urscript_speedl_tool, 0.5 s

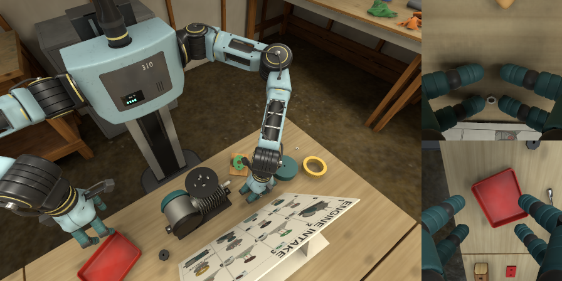R -308 507 151, 1 100 0, 55 0 -84, 54, tips 18 -35 131, 19 35 131, -19 34 131, -19 -35 131. L 117 729 312, 0 100 0, 84 0 55, 13, tips 19 15 109, 19 -14 109, -19 -14 109, -19 14 109. Base. Camera 723, -5 79 61, 100 7 0

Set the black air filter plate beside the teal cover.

speedl(in_tool([0.000, 0.000, 0.000, 0.00, 0.00, 0.00]), a=5) # right
rq_move(132) # right
set_thumb([0.000, 0.000, 0.000]) # right
set_index([0.000, 0.000, 0.000]) # right
set_middle([0.000, 0.000, 0.000]) # right
set_ring([0.000, 0.000, 0.000]) # right
speedl(in_tool([-0.001, 0.001, -0.019, 0.00, 0.00, 0.00]), a=5) # left
rq_move(224) # left
set_thumb([0.000, 0.000, 0.000]) # left
set_index([0.000, 0.000, 0.000]) # left
set_middle([0.000, 0.000, 0.000]) # left
set_ring([0.000, 0.000, 0.000]) # left
set_base([0.000, 0.000, 0.000])
